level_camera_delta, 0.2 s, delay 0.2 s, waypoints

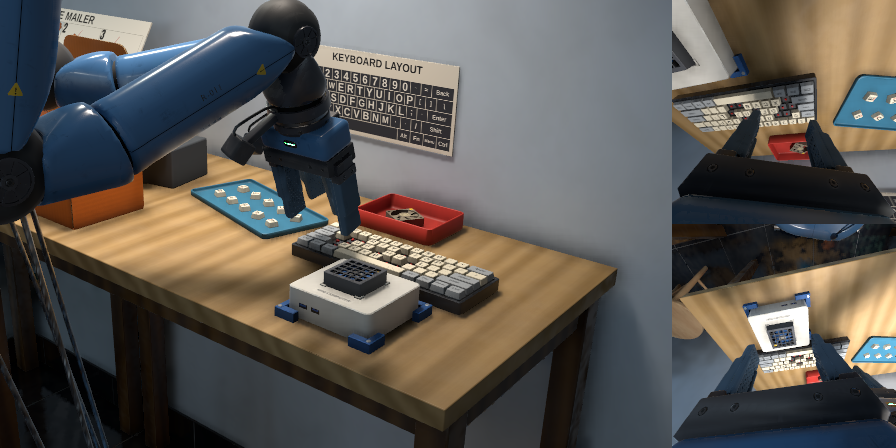R -7 335 914, 19 95 24, -78 0 62, 74. L 0 387 1127, 29 94 17, -49 0 87, 64. Base. Camera 491, 1 36 93, 100 -3 0

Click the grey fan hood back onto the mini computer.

done
